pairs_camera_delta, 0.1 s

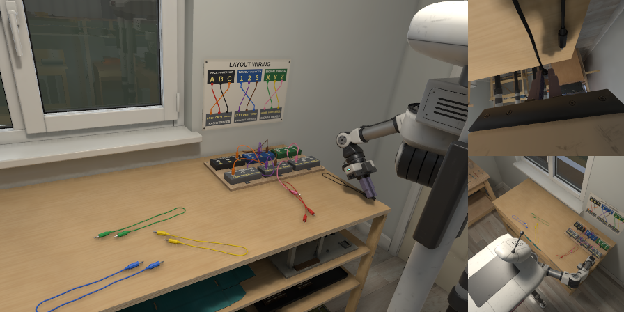R 507 141 1157, 29 91 -30, 88 -13 45, 11. Base. Camera 616, 7 -91 -41

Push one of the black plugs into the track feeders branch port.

position x=-17 y=-25 z=-26 rotation rx=+6.0 ry=+4.2 rz=+5.2 grip=-11 | base forward=+0 left=+0 turn_left=+0.0
